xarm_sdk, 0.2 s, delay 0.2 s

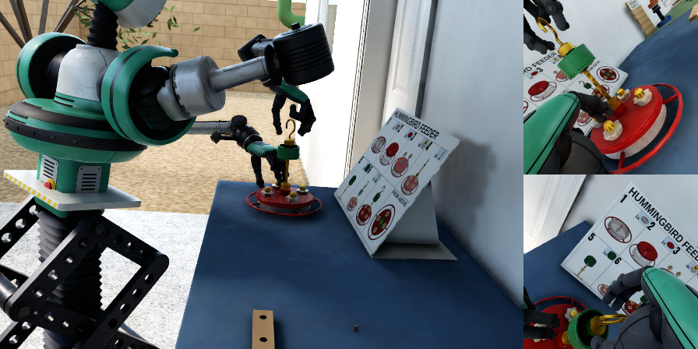R 461 -218 209, 2 -1 -100, 81 -58 2, 41, tips 16 18 124, 24 74 125, 6 74 125, -10 42 59, -22 41 53. L 485 -142 42, -8 -50 -86, 14 85 -50, 82, tips 15 -1 124, 24 -99 125, 6 -98 125, -10 -42 59, -22 -40 53. Base. Camera -546 -1076 463, 70 66 -27, 70 -71 7
right.set_servo_cartesian([460.9, -218.2, 208.7, 178.6, -0.3, 54.2])
right.set_gripper_position(363)
right.move_thumb(16.3, 17.6, 124.1)
right.move_index(24.3, 73.5, 125.2)
right.move_middle(6.5, 73.7, 125.1)
right.move_ring(-9.9, 41.8, 58.5)
right.move_little(-22.1, 40.9, 53.0)
left.set_servo_cartesian([484.9, -142.4, 42.3, -149.9, 0.0, 170.9])
left.set_gripper_position(726)
left.move_thumb(14.7, -1.2, 124.5)
left.move_index(24.0, -98.6, 125.2)
left.move_middle(6.1, -97.7, 125.2)
left.move_ring(-10.3, -41.9, 59.4)
left.move_little(-21.8, -40.5, 53.4)
base.move(0.0, 0.0, 0.0)

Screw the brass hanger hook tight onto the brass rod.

right.set_servo_cartesian([454.1, -231.8, 273.7, 178.6, -0.4, 57.7])
right.set_gripper_position(467)
right.move_thumb(15.3, 12.7, 124.1)
right.move_index(23.7, 80.1, 125.4)
right.move_middle(6.4, 80.4, 125.1)
right.move_ring(-9.9, 41.0, 63.7)
right.move_little(-20.6, 38.9, 58.7)
left.set_servo_cartesian([486.2, -137.6, 90.0, -149.8, 0.1, 170.9])
left.set_gripper_position(706)
left.move_thumb(14.9, 0.5, 124.3)
left.move_index(24.0, -94.0, 125.2)
left.move_middle(6.0, -94.7, 125.2)
left.move_ring(-10.3, -41.1, 64.5)
left.move_little(-21.5, -39.7, 58.4)
